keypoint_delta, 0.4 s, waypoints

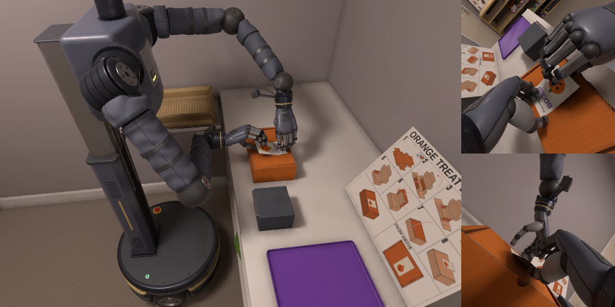R 91 693 824, 82 56 -10, 57 -81 14, 24, tips 15 25 125, 21 64 125, 4 64 125, -13 65 121, -28 67 110. L 164 708 853, 0 99 16, -8 -16 98, 39, tips 15 -19 124, 21 -73 126, 4 -75 125, -12 -75 122, -27 -77 109. Base. Camera 1602, -2 67 74, 100 3 0

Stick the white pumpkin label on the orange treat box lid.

R460499492501497500496504499t498503499i500500500m500501500r500500500l500501500 L484493498498498510499502498t500500500i501491501m500496501r500500500l500500500 B500500500
